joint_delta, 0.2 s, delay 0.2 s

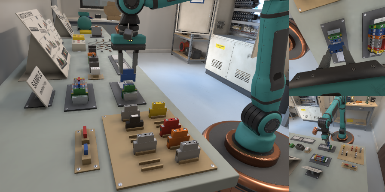R joints 13 8 97 0 75 87, 714 -147 97, 0 0 -100, 99 -16 0, 37. Camera 973 490 312, -42 -80 -42, -90 44 5

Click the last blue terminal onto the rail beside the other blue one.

R499509535500456501463
